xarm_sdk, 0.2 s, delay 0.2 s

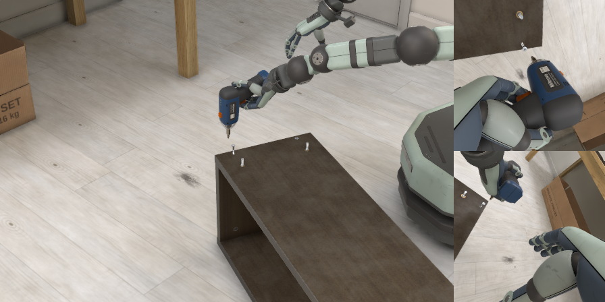R 562 -12 537, 0 0 -100, 100 0 0, 81, tips 13 -10 103, 18 89 104, 3 90 105, -11 90 102. L 755 106 489, 90 -43 -3, 10 14 98, 36, tips 13 -16 104, 18 -68 105, 3 -61 105, -10 -60 102. Camera 785 1824 1456, 0 -83 -56, -100 1 -1
right.set_servo_cartesian([561.6, -11.9, 536.6, -179.9, 0.1, 90.0])
right.set_gripper_position(850)
right.move_thumb(12.5, -10.3, 103.3)
right.move_index(17.8, 89.0, 104.3)
right.move_middle(3.3, 89.6, 105.3)
right.move_ring(-10.6, 89.9, 102.2)
left.set_servo_cartesian([754.7, 106.3, 488.6, 91.9, 9.8, 64.9])
left.set_gripper_position(383)
left.move_thumb(12.9, -15.6, 104.5)
left.move_index(17.7, -67.8, 105.1)
left.move_middle(3.5, -61.1, 104.6)
left.move_ring(-10.3, -59.6, 102.1)

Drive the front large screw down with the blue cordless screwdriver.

right.set_servo_cartesian([561.4, -12.0, 536.7, -179.9, 0.0, 90.0])
left.set_servo_cartesian([756.1, 106.2, 480.5, 91.5, 10.2, 65.4])
left.set_gripper_position(225)
left.move_thumb(11.9, -19.6, 103.5)
left.move_index(17.4, -60.2, 104.5)
left.move_middle(3.5, -61.3, 104.7)
